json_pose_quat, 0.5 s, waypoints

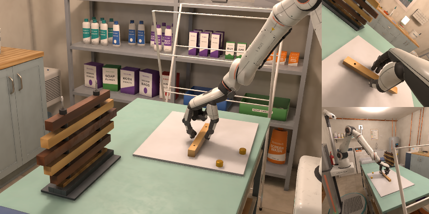R 549 -318 48, 0 0 -100, 100 1 0, 34, tips 21 39 177, 34 94 178, 9 94 178, -14 57 94, -30 55 85. Base. Camera 221 1047 664, 32 -88 -34, -94 -35 2
{"arm": {"position": [0.549, -0.318, 0.048], "rotation": [0.001, 0.702, 0.712, 0.001], "gripper": 0.034, "thumb": [0.021, 0.039, 0.177], "index": [0.034, 0.094, 0.178], "middle": [0.009, 0.094, 0.178], "ring": [-0.014, 0.057, 0.094], "little": [-0.030, 0.055, 0.085]}, "base": [0.000, 0.000, 0.000]}

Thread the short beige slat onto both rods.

{"arm": {"position": [0.549, -0.318, 0.034], "rotation": [0.003, 0.702, 0.712, 0.002], "ring": [-0.014, 0.058, 0.094]}}
